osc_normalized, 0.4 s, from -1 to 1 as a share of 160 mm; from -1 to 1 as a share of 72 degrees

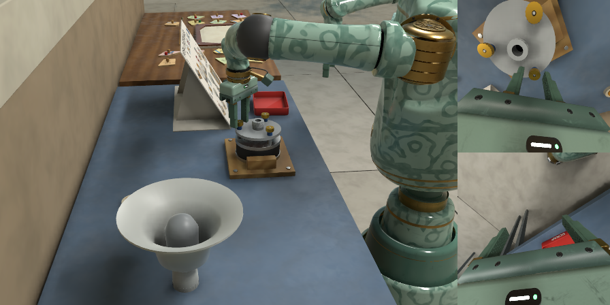R 353 -433 136, 0 0 -100, 0 100 0, 110. L 510 57 124, -1 -1 -100, 32 95 -1, 38. Base. Camera 86 1215 688, 32 -82 -47, -93 -36 -1

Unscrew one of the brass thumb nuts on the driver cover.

[0.000, 0.000, 0.000, 0.000, 0.000, 0.000, -1.00, 0.002, 0.003, -0.003, -0.005, -0.004, -0.714, 0.30, 0.000, 0.000, 0.000]
